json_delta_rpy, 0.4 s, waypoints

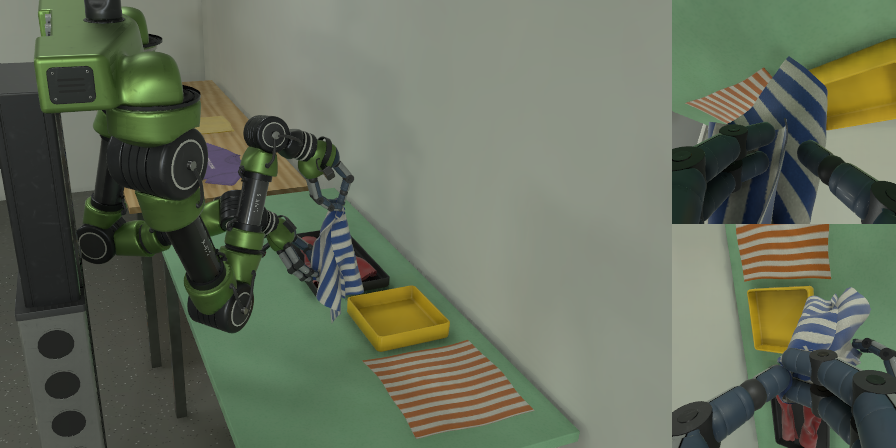R 477 8 397, 44 3 -90, -90 -6 -44, 0, tips 0 -5 142, 12 7 145, -12 6 145. L 444 76 196, 57 -42 -71, 60 80 0, 17, tips 0 18 145, 12 -15 147, -12 -17 146. Base. Camera -27 -1323 1014, 32 85 -43, 94 -34 3

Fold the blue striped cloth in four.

{"right": {"position": {"x": 0.0, "y": 0.2, "z": 0.0}, "rotation": {"roll": -0.2, "pitch": 0.6, "yaw": 0.0}, "thumb": {"thumb_x": 0.0, "thumb_y": 7.9, "thumb_z": -4.0}, "index": {"index_x": 0.0, "index_y": -7.2, "index_z": -3.7}, "middle": {"middle_x": 0.0, "middle_y": -7.3, "middle_z": -3.3}}, "left": {"position": {"x": -0.3, "y": -0.8, "z": -0.1}, "rotation": {"roll": -0.3, "pitch": 0.5, "yaw": 0.2}, "grip": 0.04, "thumb": {"thumb_x": 0.0, "thumb_y": -6.4, "thumb_z": 0.0}, "index": {"index_x": 0.0, "index_y": 7.9, "index_z": 0.1}, "middle": {"middle_x": 0.0, "middle_y": 6.3, "middle_z": 0.0}}, "base": {"forward": 0.0, "left": -0.3, "turn_left": 0.0}}
